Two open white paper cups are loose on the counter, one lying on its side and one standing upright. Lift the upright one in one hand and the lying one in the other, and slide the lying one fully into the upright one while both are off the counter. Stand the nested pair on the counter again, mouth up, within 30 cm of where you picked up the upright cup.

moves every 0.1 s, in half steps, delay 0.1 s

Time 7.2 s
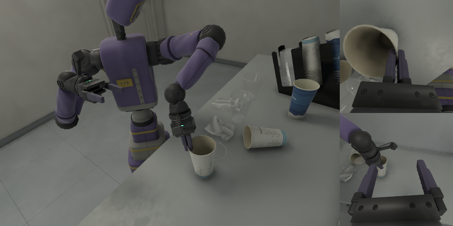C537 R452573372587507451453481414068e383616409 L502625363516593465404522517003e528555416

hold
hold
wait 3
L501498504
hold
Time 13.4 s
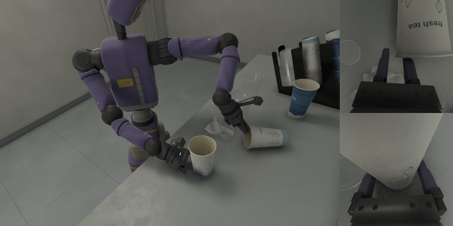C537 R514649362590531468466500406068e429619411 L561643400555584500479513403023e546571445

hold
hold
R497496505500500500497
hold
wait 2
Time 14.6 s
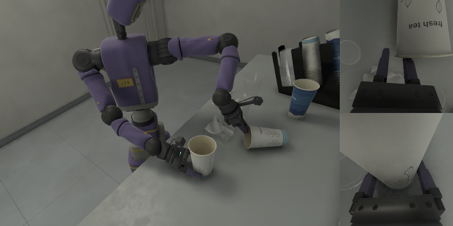C537 R514649362590531468466499406065e428619411 L561643400555584500479513403023e546571445

R495496503500500500497
hold
hold
hold
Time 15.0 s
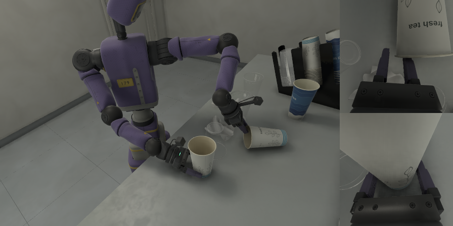C537 R514649362590531468466499406062e428619411 L561643400555584500479513403023e546571445

hold
L499498502500500500497
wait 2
L497496503500500500497
hold
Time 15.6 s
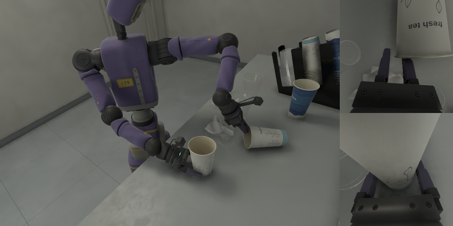C537 R514649362590531468466499406061e428619411 L561643400555584500479513403020e546571445

L499496502500500500497
hold
R497494505500500500497 L499498504500500500497
R497494505500500500496
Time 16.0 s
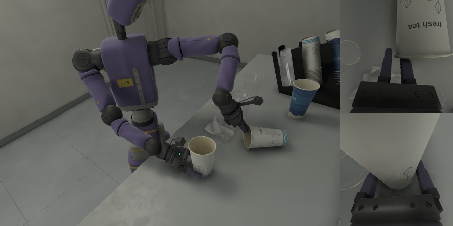C537 R514649362589531468466499406061e428619411 L561643400555584500479513403014e546571445

R497496503500500500509 L497498503500500500497
R497496503500500500497
L499496502500500500497
hold
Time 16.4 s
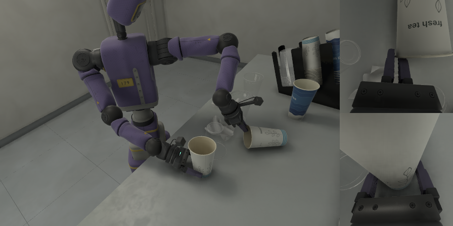C537 R514649362589531468466500406061e428619411 L561643400554584500479513403006e546571445

R495496505500500500496
R495496505500500500509
R497496505500500500497
R497496503500500500496 L497498503500500500508
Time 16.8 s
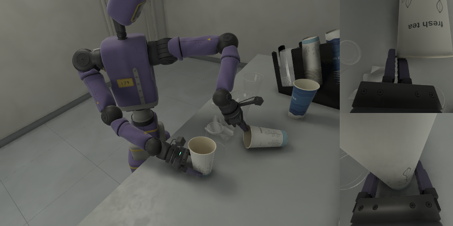C537 R514649362589531468466500406058e428619411 L561643400554584500479513403004e546571445

R497494503500500500509
hold
R495496505500500500497
hold
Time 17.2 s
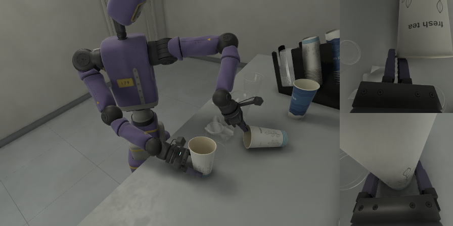C537 R514648362589531468466500406058e428619411 L561643400555584500479514403005e546571445

hold
R497496503500500498509
R497496503500500498497
R497496505500500500496
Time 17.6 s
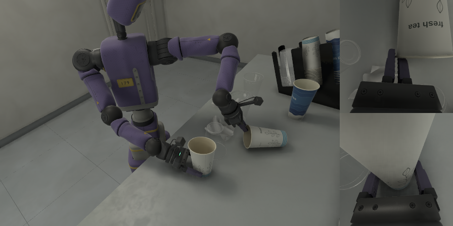C537 R514649362590531468466500406056e428619411 L561643400555584500479513403005e546571445

R497496505500500500509
hold
R497494505500502500497
hold
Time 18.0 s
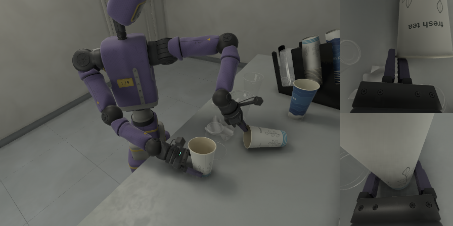C537 R514649362590531468466500406056e428619411 L561643400555584500479514403005e546571445

hold
R493488504500500500509 L499470502
R491480506500498500497 L498442499499500502500
R486480512498496500496 L494416491496498509500
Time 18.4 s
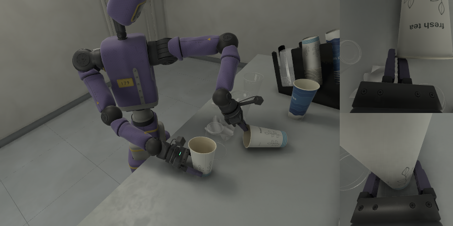C537 R513648362589531467466500406054e427619411 L561640400554584500479514403005e546571447

R479484515499492502509 L485396483493496520500
R474488519500488502509 L470388479488494536500
R472492521500484502497 L454388474487492547500
R474492521500484502500 L440394474486490553500
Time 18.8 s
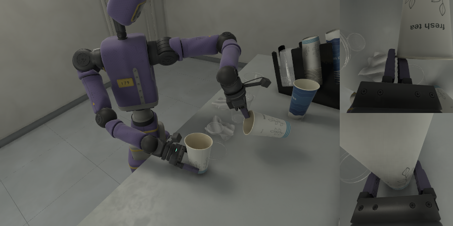C537 R510645364591532472471499404055e421620409 L557620396540592496480504402005e547573453

R476488520500486502500 L425398473487488555500e491448482
R478484520499486502509 L414402476487488557500e490456478
R482480517498486500497 L406408480490490558500e489458480
R485476516498488499496 L399412484490490560500
